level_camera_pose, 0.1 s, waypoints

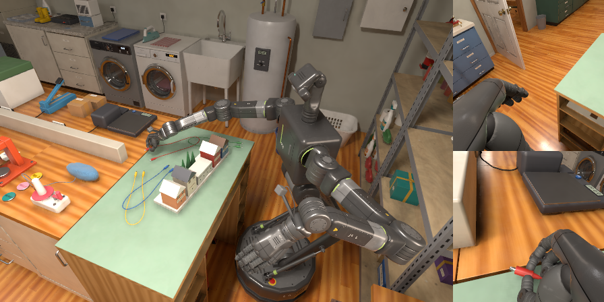R -427 975 1205, -38 88 -27, -57 0 82, 1, tips 17 35 106, 19 56 108, 7 45 63, -10 41 57, -22 41 51. L 98 733 445, -26 91 32, 78 0 62, 96, tips 15 12 123, 21 -106 124, 4 -106 125, -13 -107 122, -28 -104 102. Base. Camera 1865, 1 63 78, 100 -2 0
R393744551462588473443500582001t500500500i500500500m500500500r500500500l500500500 L525683361474591532578500562096t500500500i500500500m500500500r500500500l500500500 B500500500

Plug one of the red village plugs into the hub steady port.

R394743551462588473443500582001t501508496i501491495m500500501r500502499l501499501
